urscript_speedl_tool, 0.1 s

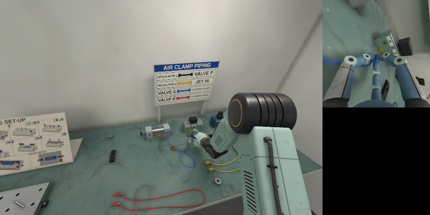R 214 619 587, -21 52 83, 78 -42 46, 11, tips 0 -14 146, 9 5 145, -13 8 146. Base. Head -13 33. Camera 1528, 0 55 83, 100 0 0

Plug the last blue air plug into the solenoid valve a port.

speedl(in_tool([0.038, 0.021, 0.071, 0.06, 0.04, -0.04]), a=5)
rq_move(255)
set_thumb([0.000, 0.000, 0.000])
set_index([0.000, 0.000, 0.000])
set_middle([0.000, 0.000, 0.000])
set_base([0.000, 0.000, 0.00])
set_head([0.00, 0.00])
